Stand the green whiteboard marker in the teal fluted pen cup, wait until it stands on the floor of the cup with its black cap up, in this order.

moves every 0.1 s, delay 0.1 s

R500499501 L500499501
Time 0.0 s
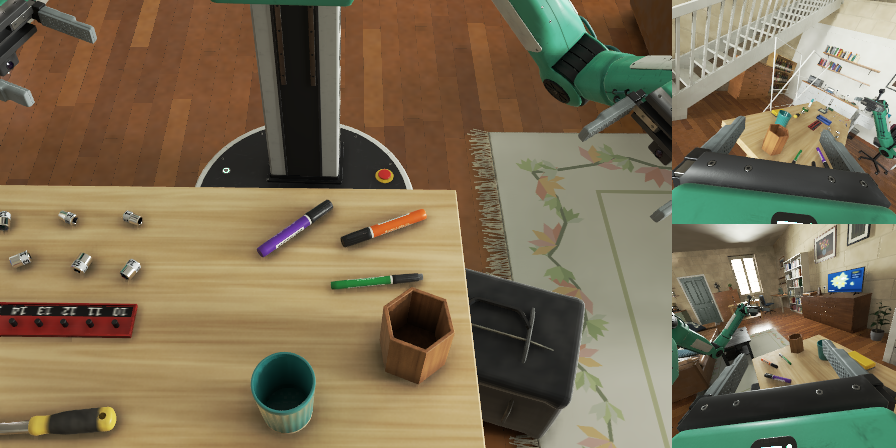C555 R424633403592507461461499408110e347692488 L584645372418507444444479580110e607697474

L494502501500501499500
L484506501500501498497
L475510502501503495500
L470514503501506490486
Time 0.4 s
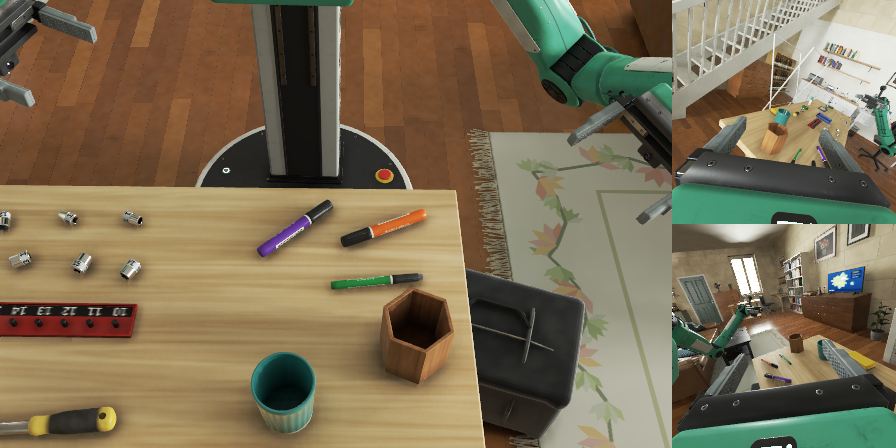C555 R424633403592507461461499408110e347692488 L579648372417509445444480581107e606698475

L467516503501509487500
L466518503502510486487
L466520503502510485500e507491488
L467521504502510484486e505491486
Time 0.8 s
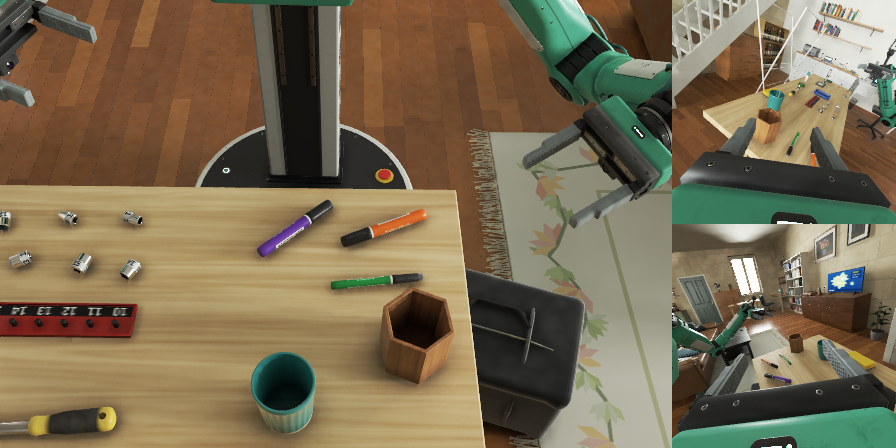C555 R424633403592507461461499408110e347692488 L564655373414527457453488587080e609695473

L468521504502510484500
L468522504502510484487
L471524503502510484500
L473525503501510484492
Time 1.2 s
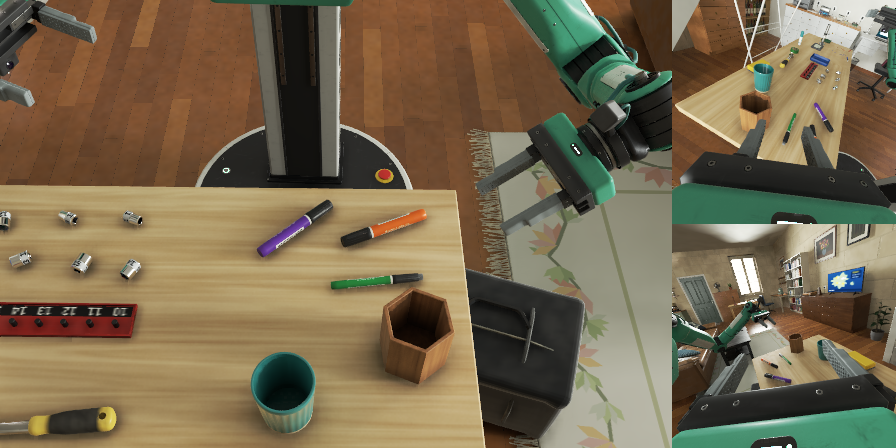C555 R424633403592507461461499408110e347692488 L550666374418550472465496594053e611690466

L474527503501510485500
L476528503502510485500
L478531503502510485500
L479535502502510485500e488501480
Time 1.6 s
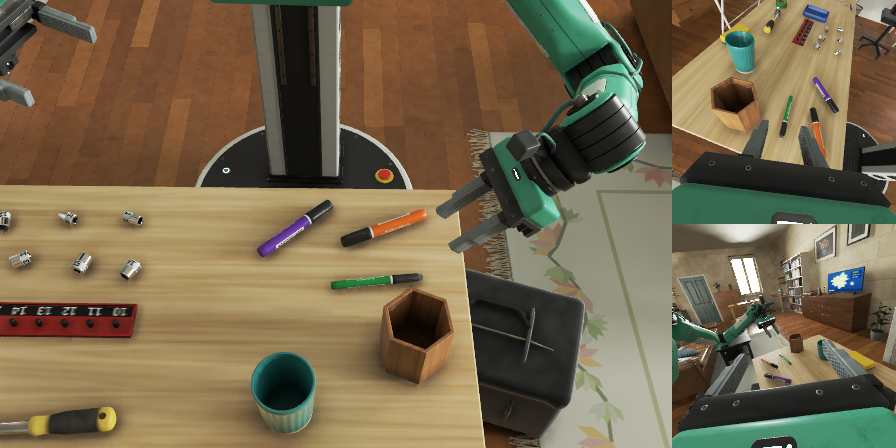C555 R424633403592507461461499408110e347692488 L539678374429568485480500598045e611687458

L480537502501507488500
L483536501501504494500
R500499502 L487531501
L491525500
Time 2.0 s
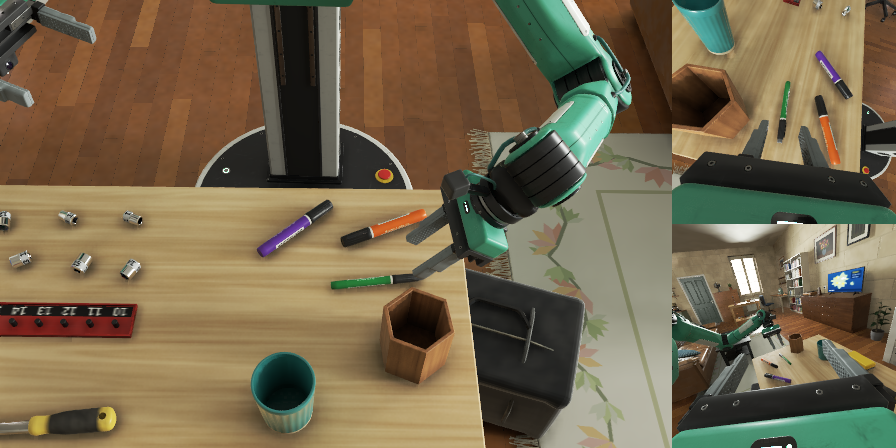C555 R424633403592507461461499408110e347692487 L530695375438578494489499599045e606689453

L496515500
L498506501
L500500501
hold
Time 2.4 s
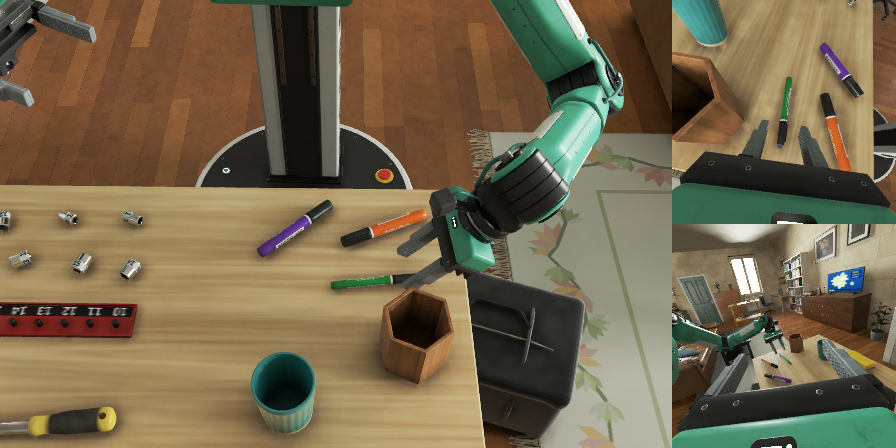C555 R424633403592507461461499408110e347692488 L528701374438578493489499599045e604691454

hold
hold
hold
L500498502
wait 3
L500500500
L498502500
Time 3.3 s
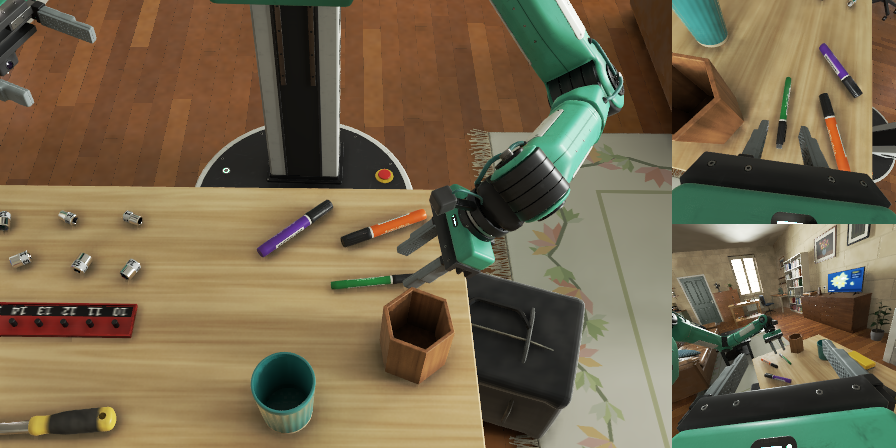C555 R424633403592507461461499408110e347692488 L528700375438578493489500599045e605691454

L497503500
L497504501
L498504501
L499504501499499500500
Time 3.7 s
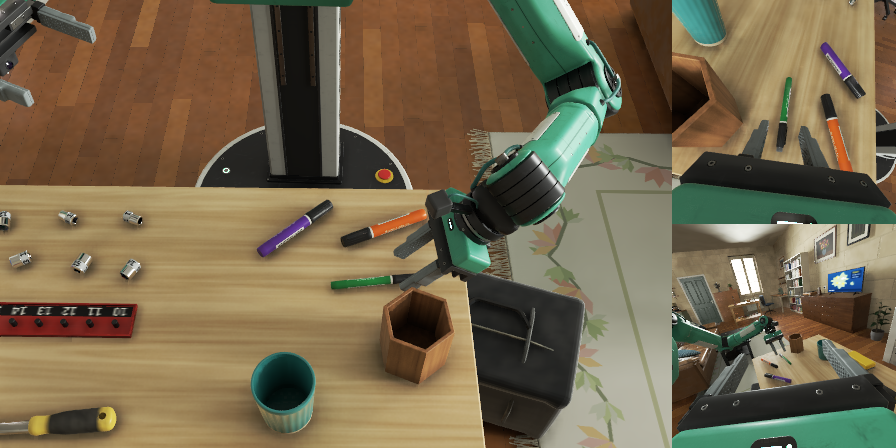C555 R424633403592507461461499408110e347692488 L527702374438578493489500599045e604692454

L499504500
L499504501500500500500
L500505501
L500505501
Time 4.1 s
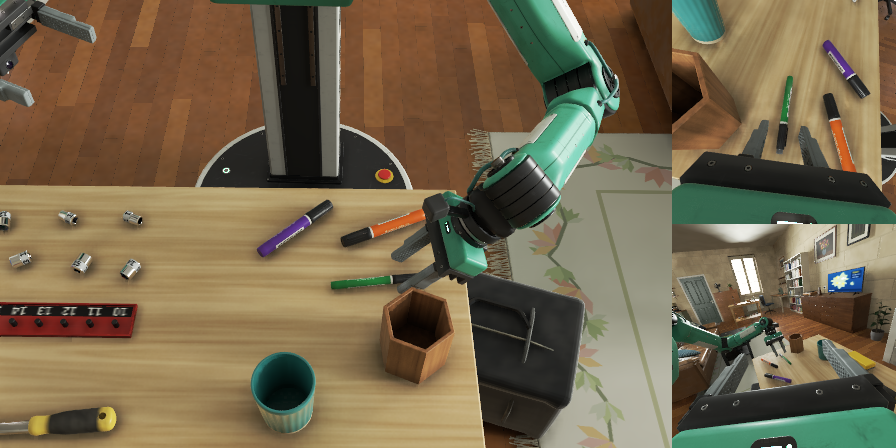C555 R424633403592507461461499408110e347692488 L527704374438578493488500599045e603692455

L500504501e496504501
L500503501
L500503500
L500502500
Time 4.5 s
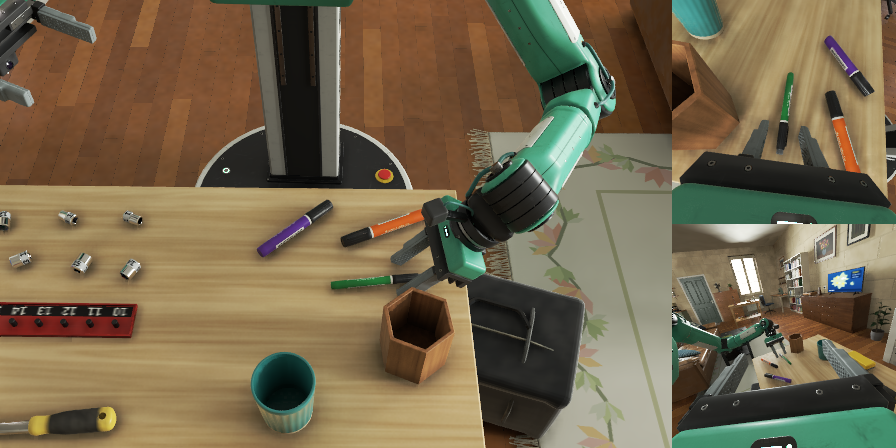C555 R424633403592507461461499408110e347692488 L527706374438578493488500599045e603694456

L500502501
L500504501
L500499501
hold
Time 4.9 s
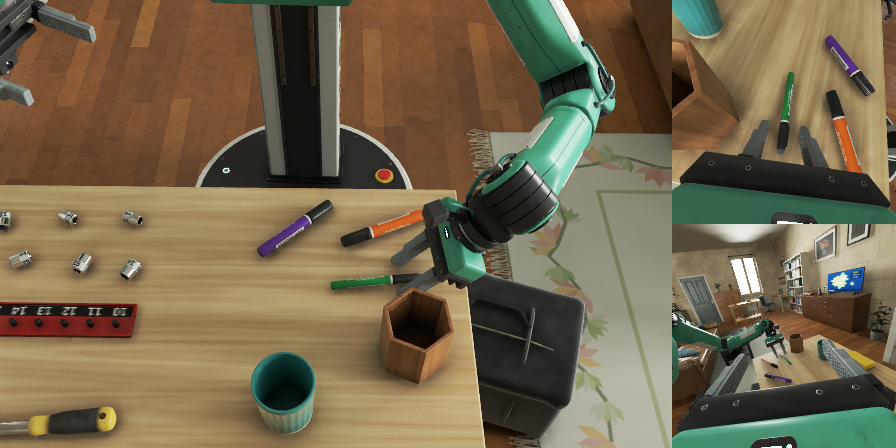C555 R424633403592507461461499408110e347692488 L527707374438578493488500599045e603694456

hold
hold
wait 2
L501499501500500500483
L501498501500500500460
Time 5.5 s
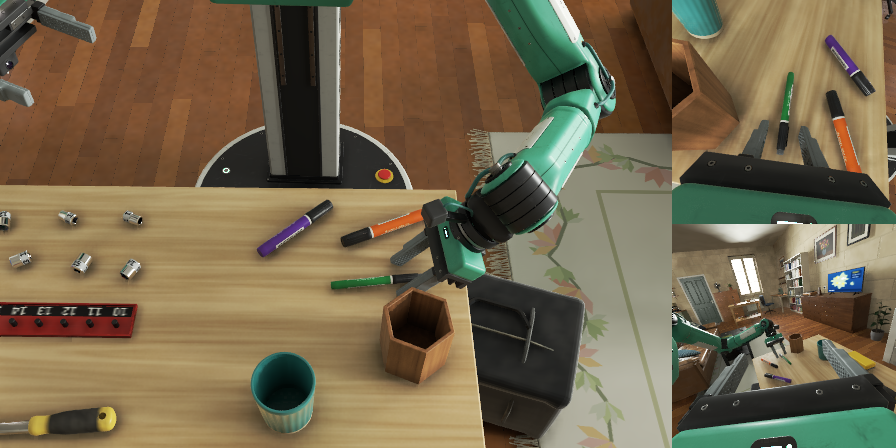C555 R424633403592507461461499408110e347692488 L526707374438578493488500599045e603694456

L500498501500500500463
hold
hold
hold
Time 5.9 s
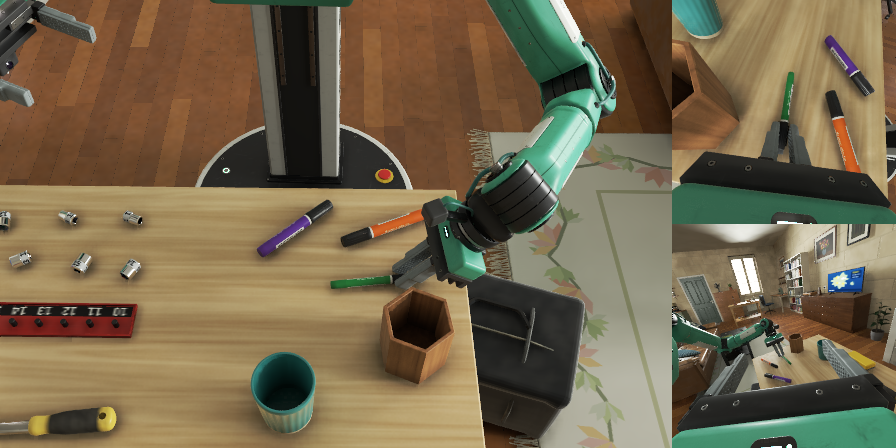C555 R424633403592507461461499408110e347692488 L526706374438578493488500599014e603694456

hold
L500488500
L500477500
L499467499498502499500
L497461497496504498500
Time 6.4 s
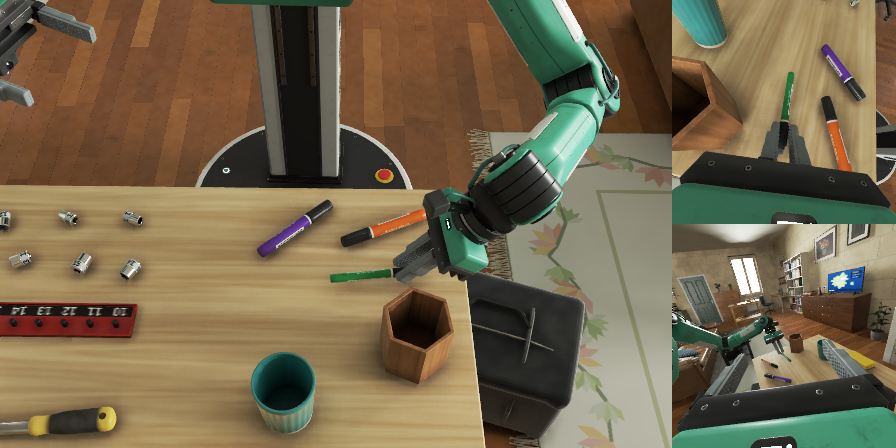C555 R424633403592507461461499408110e347692488 L526700374438578493489500599014e603692454

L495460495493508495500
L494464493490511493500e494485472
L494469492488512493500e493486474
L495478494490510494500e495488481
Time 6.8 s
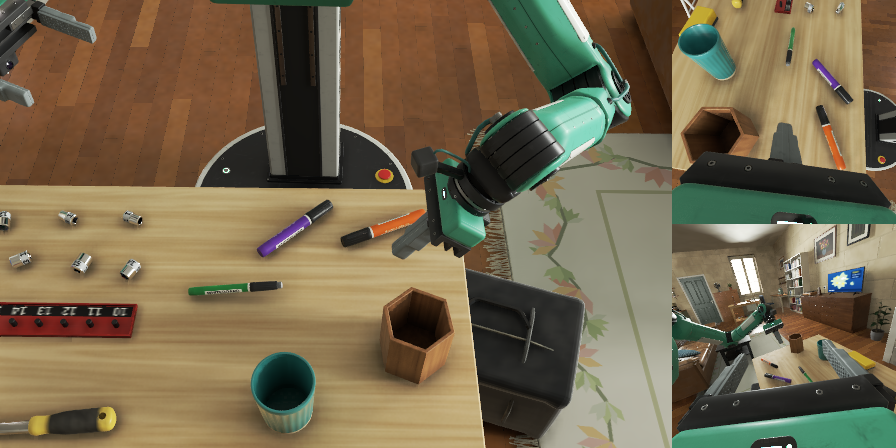C555 R424633403592507461461499408110e347692488 L524683371444582490502513599000e603685443

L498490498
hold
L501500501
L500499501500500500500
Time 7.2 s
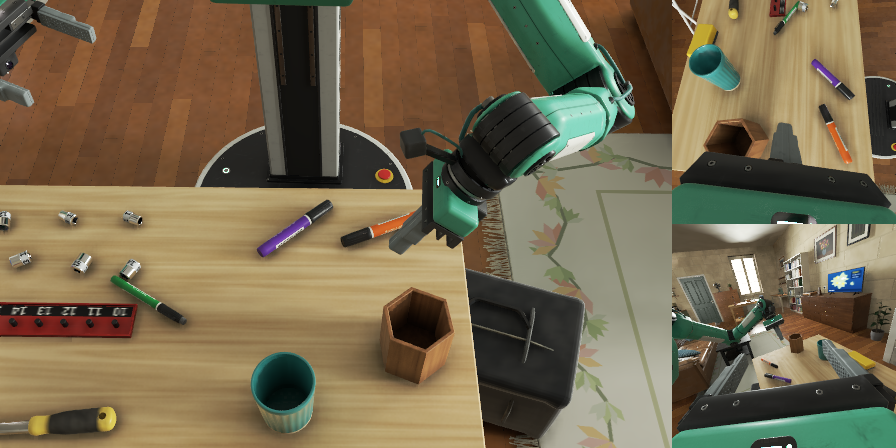C555 R424633403592507461461499408110e347692488 L523679370446584489509519598000e602682438

L500499501
hold
L499499501
L492501500
L483503498500501500500
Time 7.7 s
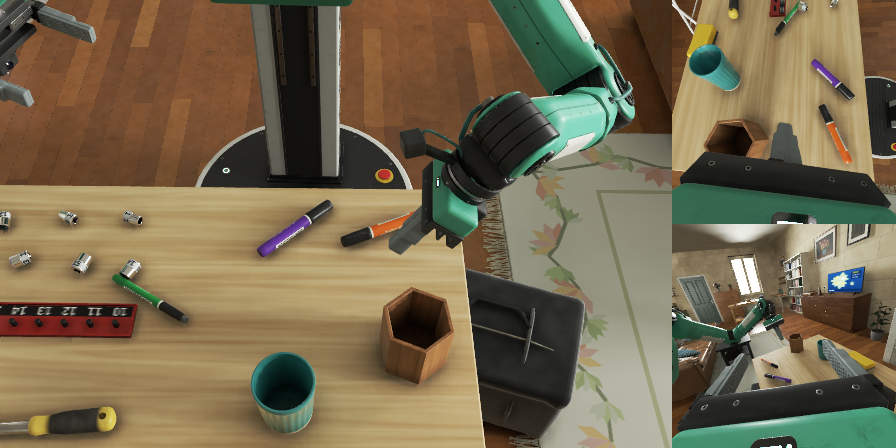C555 R424633403592507461461499408110e347692488 L523679370446584489509519598000e601682438

L472505496501502500500
L465506495501504500514
L459507495502506501508
L455508496503507501505e464505479
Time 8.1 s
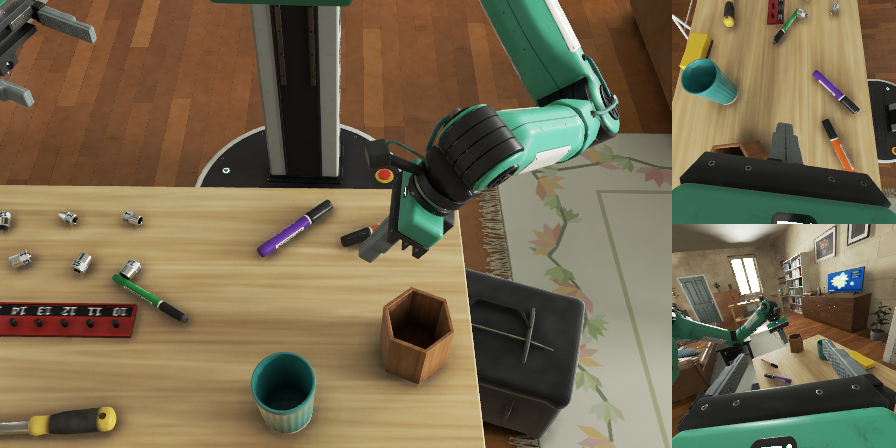C555 R424633403592507461461499408110e347692488 L511682368446584492513518598010e594683432

L453508495503507501500e460504479
L453508495503507501509e461501480
L454509495504508501500e462499481
L454509495504508501511e460497482
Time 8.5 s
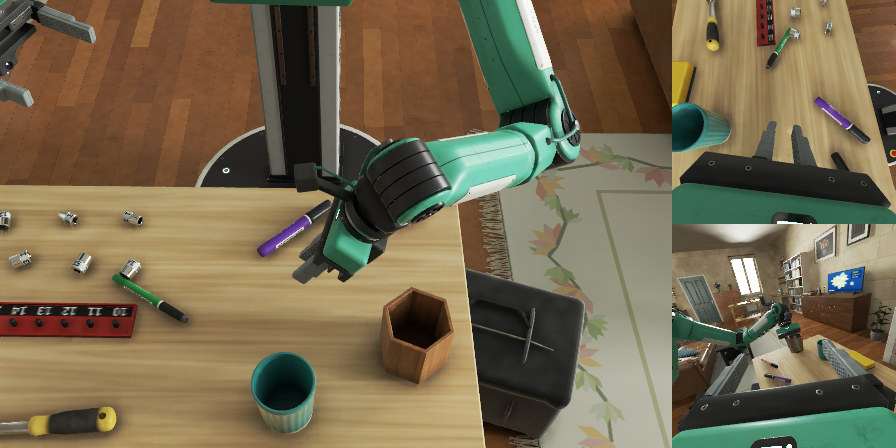C555 R424633403592507461461499408110e347692488 L491686365445583503523513596024e577685423

L453510495504508501500e459496483
L454510496503509501510e459494484
L454511496504510501500e458491485
L456511496505510501500e457489487
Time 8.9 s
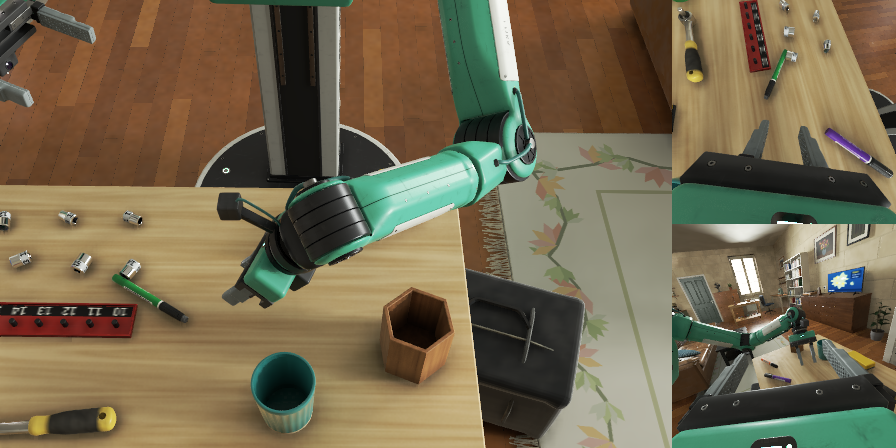C555 R424633403592507461461499408110e347692488 L469691363445582516537507593045e559683415

L461511497504510502500
L467512498504510502500
L476512499502506501500
L485511500500502500500
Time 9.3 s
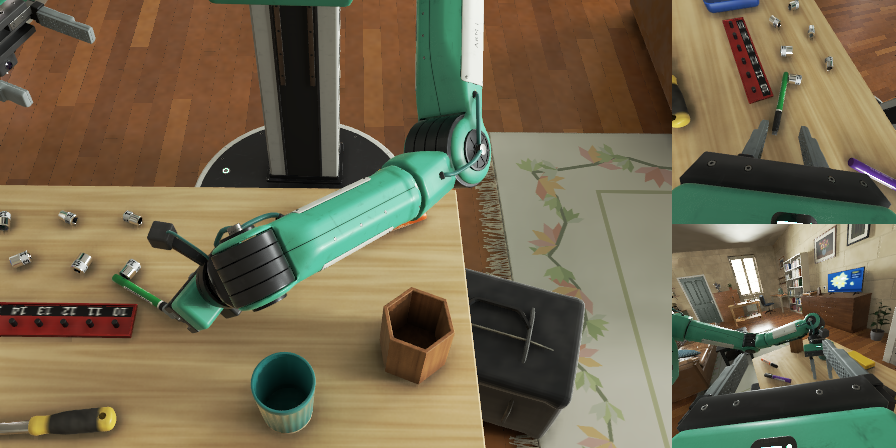C555 R424633403592507461461499408110e347692488 L451696361447579531551500586045e541678410

L493507501
hold
hold
hold
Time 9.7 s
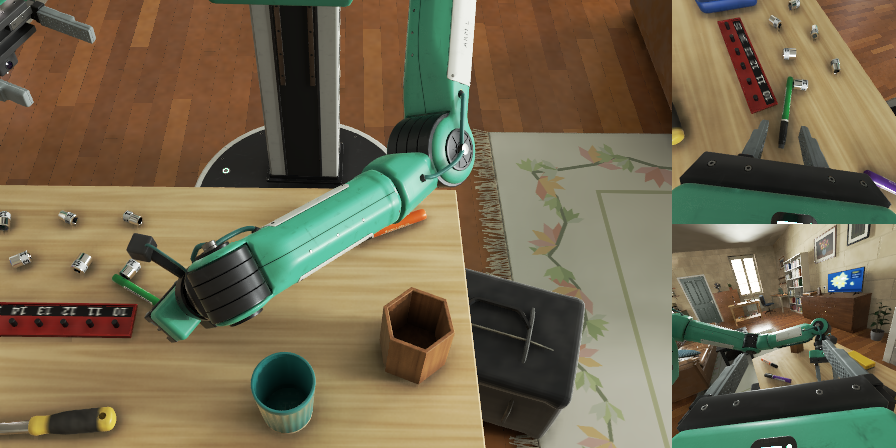C555 R424633403592507461461499408110e347692488 L447700361448579532553500585045e537677410

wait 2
L500500501
L499502502
L499503503500499500500
L499503502
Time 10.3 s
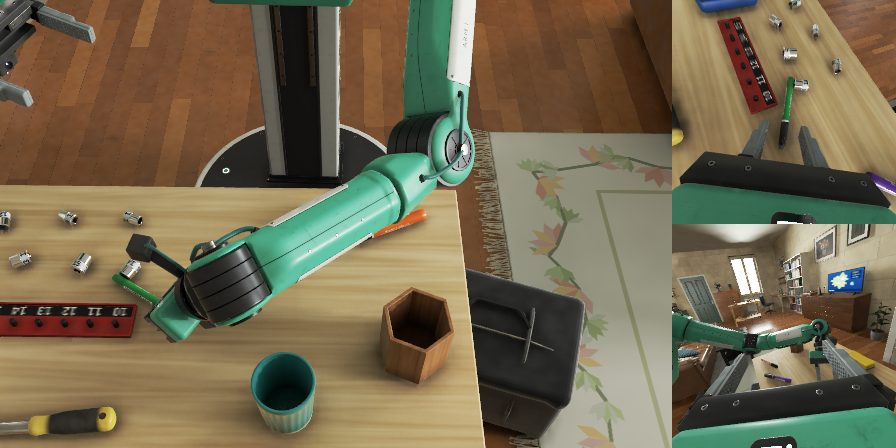C555 R424633403592507461461499408110e347692488 L446701361448579532552500585045e537677410

L499504502500499500500
L499504502
L500503502
L500503501
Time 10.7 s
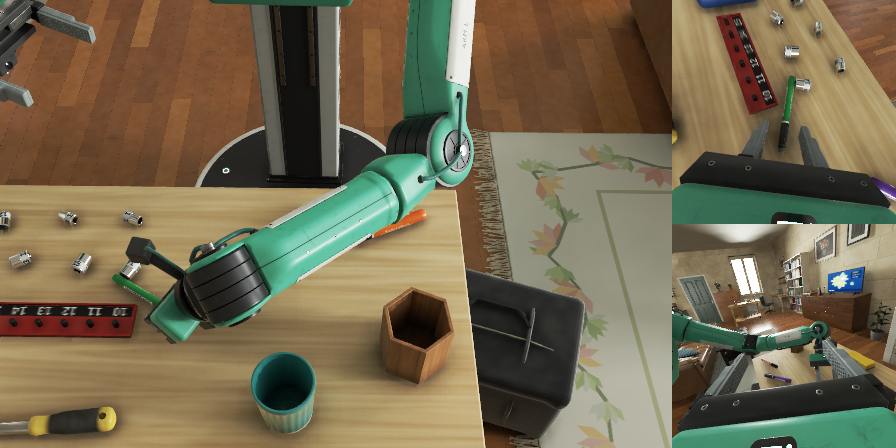C555 R424633403592507461461499408110e347692488 L445703361447579532551500586045e537678411

L500503501
L500503501
L501504501
L501504501
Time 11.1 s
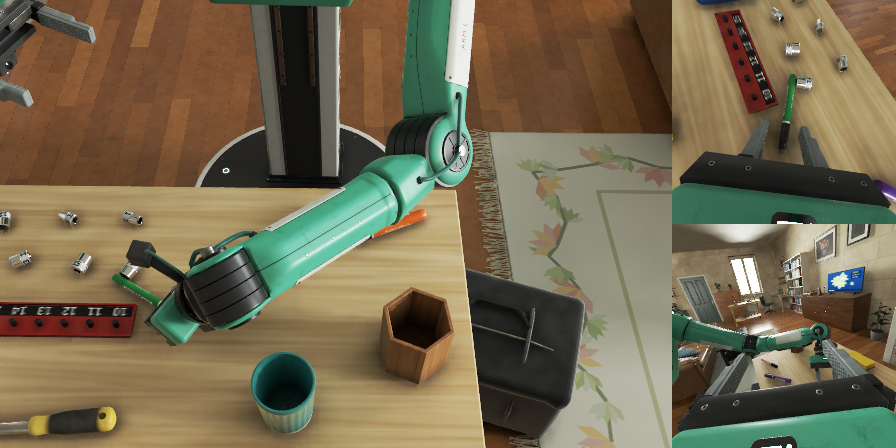C555 R424633403592507461461499408110e347692488 L445705361447579531551500586045e537679411

L501503501
L501502501
L501502501
L501503501
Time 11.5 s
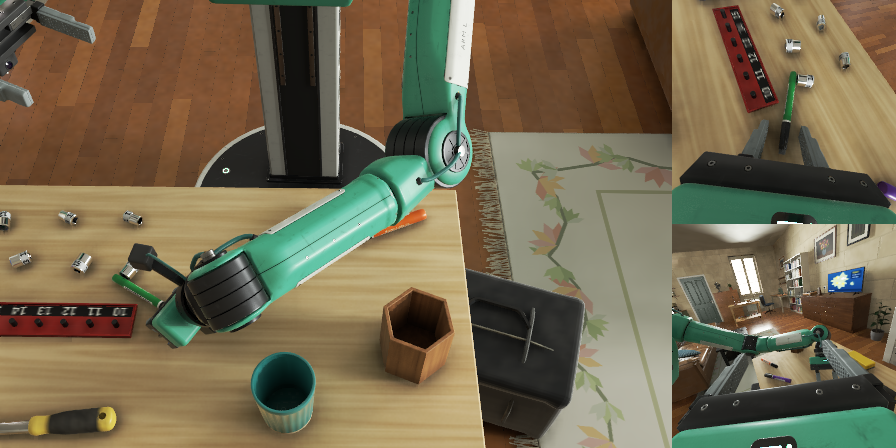C555 R424633403592507461461499408110e347692488 L445706362447579532551500586045e537679412

L501504501
L501499501
hold
hold
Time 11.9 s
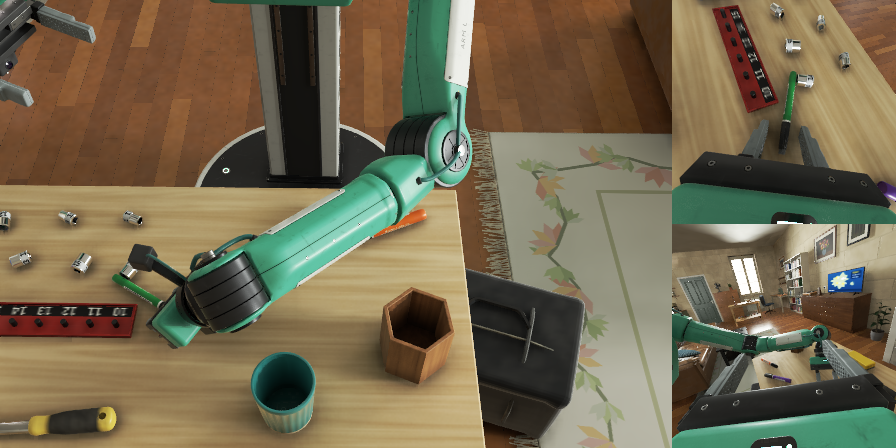C555 R424634403592507461461499408110e347692488 L445706362447579532551500586045e537679411

hold
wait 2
L501499501500500500483
hold
L501498501
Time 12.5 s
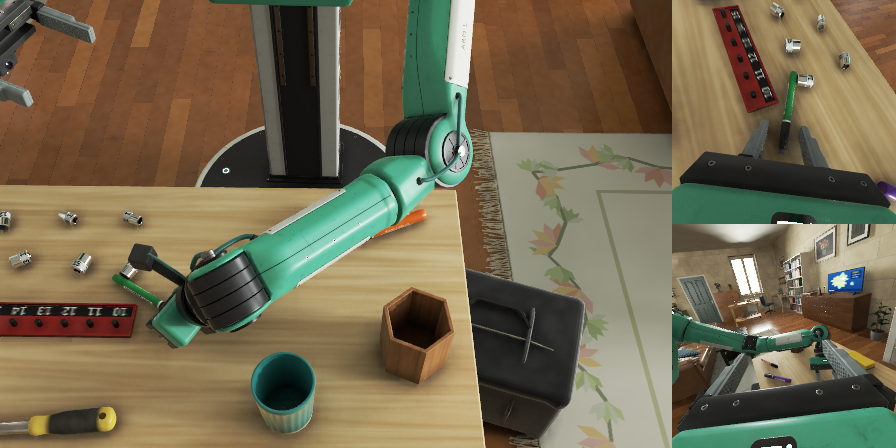C555 R424633403592507461461499408110e347692488 L445706362447579532551500586037e537679412

hold
L501499501500500501472
L501499501
hold
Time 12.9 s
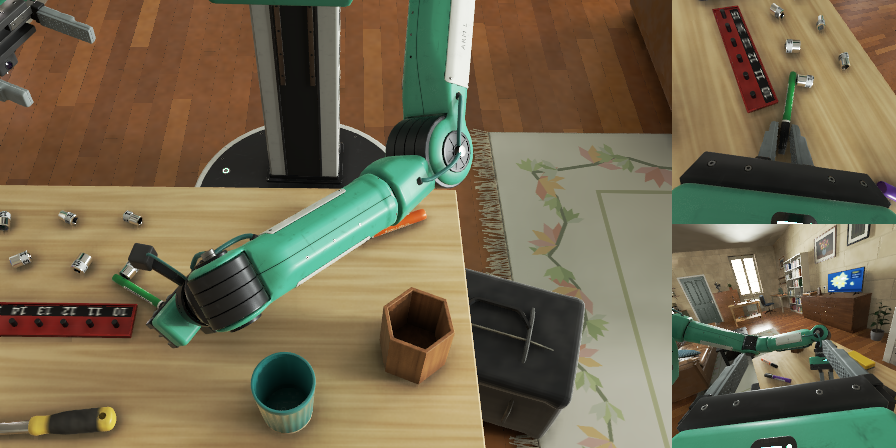C555 R424633403592507461461499408110e347692488 L445706362447579532551500586012e537680412

hold
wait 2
L501489501
L501477500
L503466499498501499500
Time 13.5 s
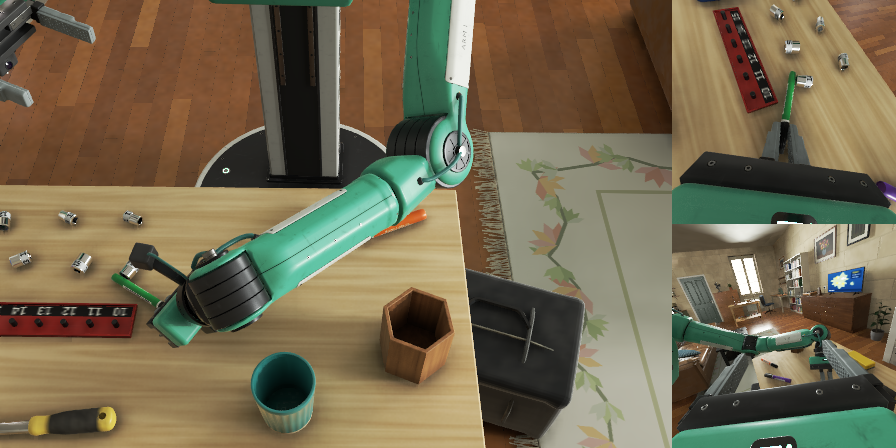C555 R424633403592507461461499408110e347692488 L445705362447579532551500586012e537679411

L505461498496502498500
L508459496492505497500
L511460494488509496500e502477487
L512464493486510496500
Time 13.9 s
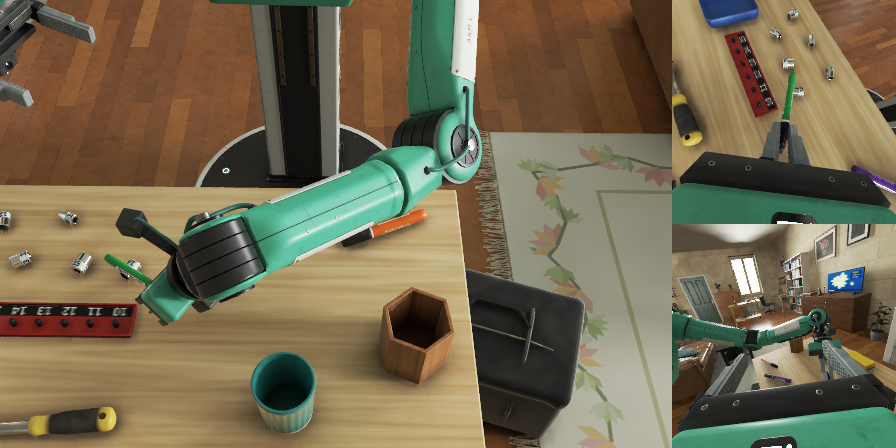C555 R424633403592507461461499408110e347692488 L447689360450582528555505584012e539672406

L512469493486510495500
L514472492486510495500
L515474491486510495500
L516476490486510495500
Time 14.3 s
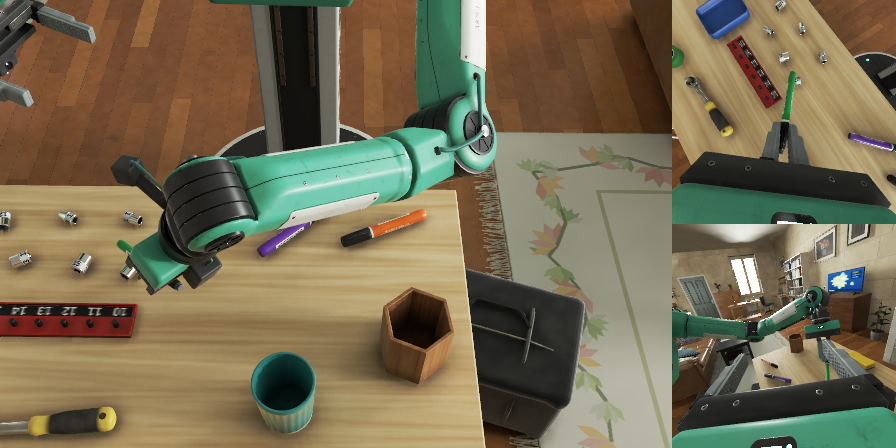C555 R424633403592507461461499408110e347692488 L452675357460590516568517572012e541662401

L516476490486510495500
L516478489486510495500
L517480489485510495500
L517482489485510496500e511488497
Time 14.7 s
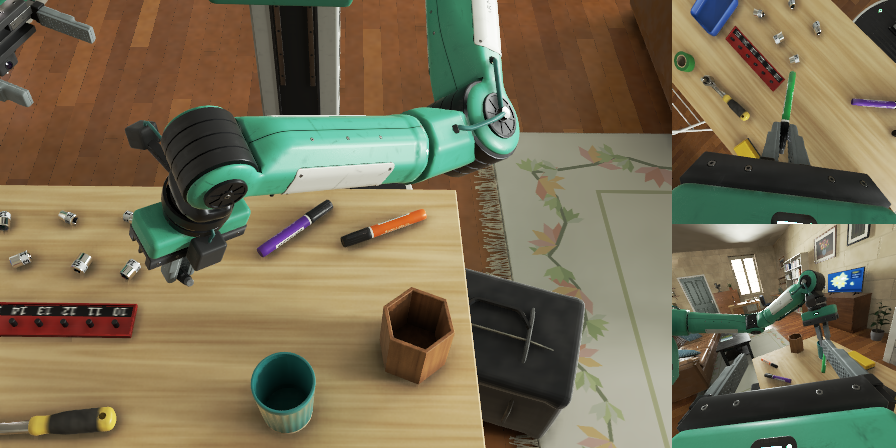C555 R424633403592507461461499408110e347692488 L459665352469595501579525555012e546652398

L518483488486510496500
L518484488486510495500
L518486487485510495500
L517487488485510495500
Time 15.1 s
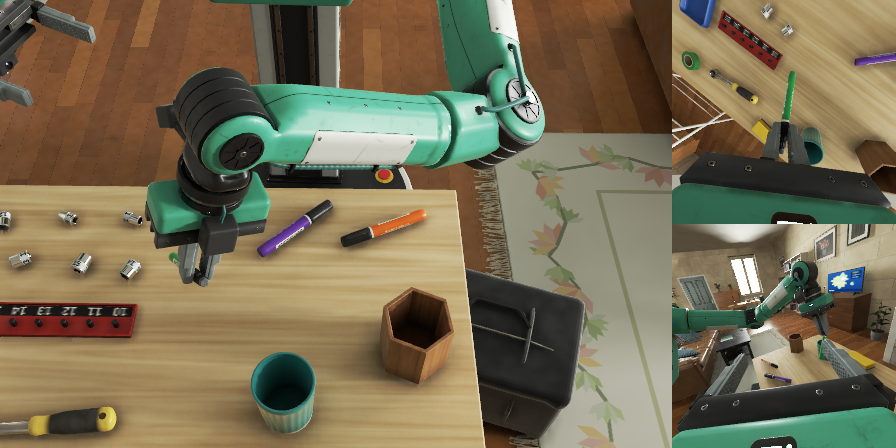C555 R424633403592507461461499408110e348692488 L466657346475595484588529536012e552647397

L518488488486509495500
L518490488486509495500
L517491488485510496500
L516493489485510496500
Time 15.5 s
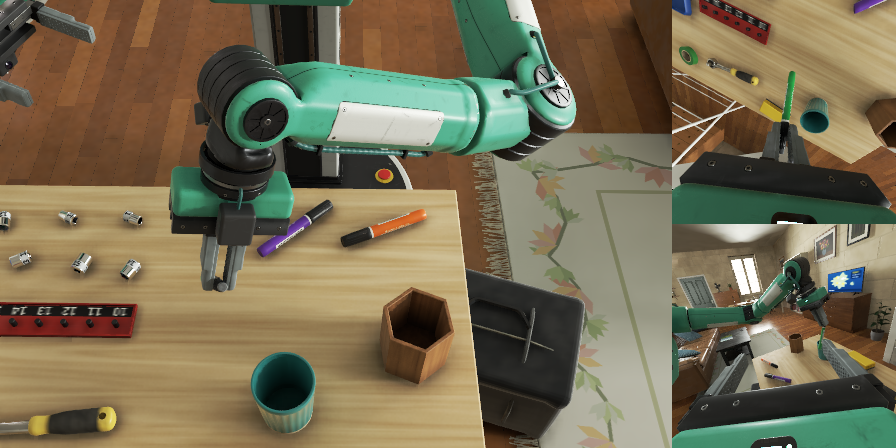C555 R424633403592507461461499408110e348692488 L474652340478592467595528516012e560643397

L516494489486510495500
L515495489486510495500e516502504
L514496490486510495500
L513498491485510495500
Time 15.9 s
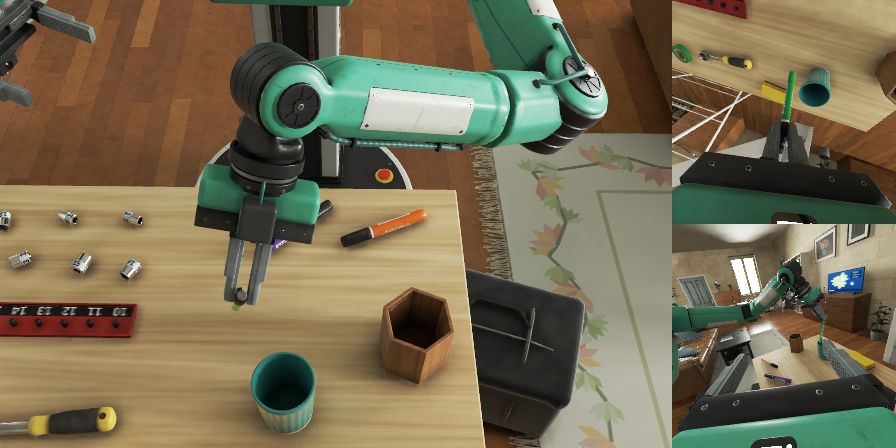C555 R424633403592507461461499408110e347692488 L480650335479584450597522495012e569642399

L512498492485510496500
L511500493486510496500
L510501493486510496500
L508503494487509496500
